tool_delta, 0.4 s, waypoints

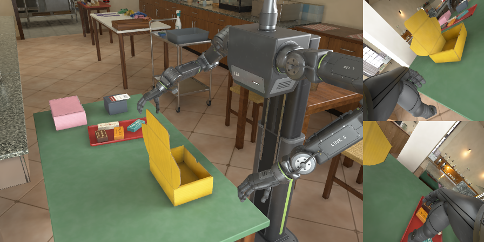R -158 634 1323, -16 98 -7, -92 -18 -35, 71, tips 12 -2 104, 17 81 105, 3 81 105, -11 81 102, -23 82 89. L 219 653 744, -14 99 2, 98 14 -15, 52, tips 13 -7 105, 18 -72 105, 3 -72 105, -11 -72 102, -23 -75 92. Base. Camera 796, 0 46 89, 100 0 0

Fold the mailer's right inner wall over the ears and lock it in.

R500500501500500500499t500500500i500500500m500499500r500500500l500499500 L500499500500500500501t500499500i500501500m500501500r500500500l500500500 B507494491
